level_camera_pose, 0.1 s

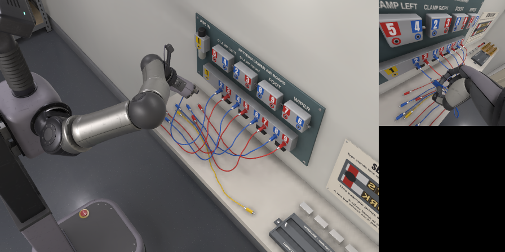R -43 1040 1008, 7 85 53, 84 23 -48, 0, tips 15 29 90, 17 47 93, 5 38 53, -8 36 47. Base. Camera 1269, -3 77 63, 100 4 0
R489760502507585553584523452000t500500500i500500500m500500500r500500500 B500500500

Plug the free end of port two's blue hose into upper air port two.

R496755501514586550573525436000t502512494i501489493m500500501
